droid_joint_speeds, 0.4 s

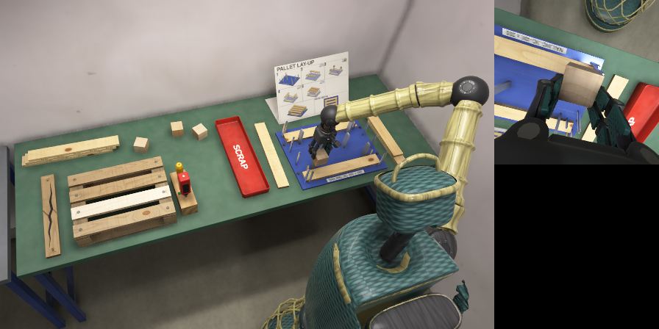R joints 129 34 38 115 -68 -55 59, 669 -167 183, 0 -1 -100, 0 100 -1, 54. Torso joints 723. Base. Camera -227 582 1568, 53 -24 -81, -32 -94 7

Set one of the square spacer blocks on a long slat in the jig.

[-0.03, -0.01, -0.02, 0.00, -0.02, 0.03, 0.01, 0.63, 0.000, 0.000, 0.000, 0.000]
